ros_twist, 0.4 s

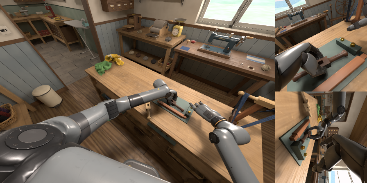R 547 -259 121, 79 -16 -59, 37 89 26, 53, tips 17 0 124, 28 96 127, 6 43 75, -13 40 66. L 623 -113 34, -20 -27 -94, -83 56 1, 26, tips 17 -25 123, 25 -68 125, 6 -68 124, -14 -67 121. Camera 126 23 631, 64 20 -74, 29 -96 0

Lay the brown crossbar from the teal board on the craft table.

right_twist: {linear: {x: 0.000, y: 0.014, z: -0.022}, angular: {x: 0.00, y: 0.00, z: 0.00}}
right_gripper: {position: 0.027}
right_thumb: {thumb_x: 0.000, thumb_y: 0.042, thumb_z: 0.001}
right_index: {index_x: -0.003, index_y: -0.030, index_z: 0.003}
right_middle: {middle_x: 0.000, middle_y: 0.000, middle_z: 0.000}
right_ring: {ring_x: 0.000, ring_y: 0.000, ring_z: 0.000}
left_twist: {linear: {x: 0.001, y: 0.006, z: 0.072}, angular: {x: 0.00, y: 0.00, z: 0.03}}
left_gripper: {position: 0.011}
left_thumb: {thumb_x: 0.000, thumb_y: 0.003, thumb_z: 0.001}
left_index: {index_x: 0.000, index_y: 0.003, index_z: 0.000}
left_middle: {middle_x: 0.000, middle_y: 0.004, middle_z: 0.000}
left_ring: {ring_x: 0.000, ring_y: 0.000, ring_z: 0.000}
